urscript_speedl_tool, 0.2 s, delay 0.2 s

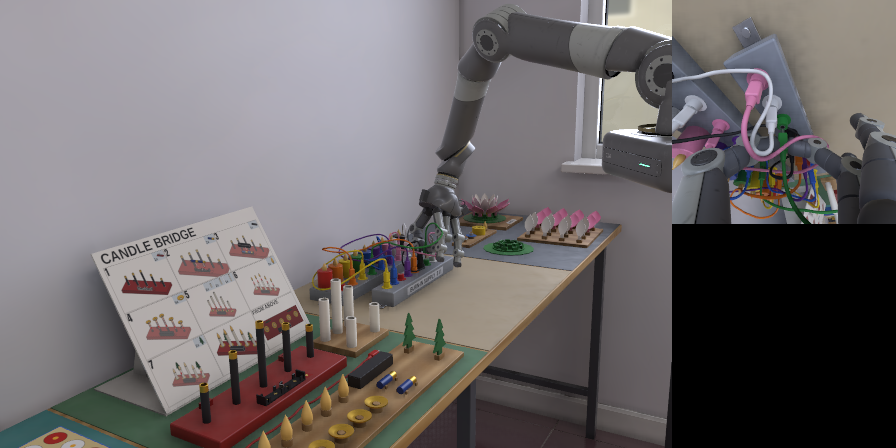R 218 496 1734, -32 92 -24, 52 -5 -85, 5, tips 0 -17 157, 30 95 176, 0 12 159, -30 95 176. Base. Camera 570, -1 23 97, 100 4 0

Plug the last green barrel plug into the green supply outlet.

speedl(in_tool([0.010, -0.001, 0.018, 0.00, 0.00, 0.00]), a=5)
rq_move(255)
set_thumb([0.000, 0.000, 0.000])
set_index([0.000, 0.000, 0.000])
set_middle([0.000, 0.000, 0.000])
set_ring([0.000, 0.000, 0.000])
set_base([0.000, 0.000, 0.00])
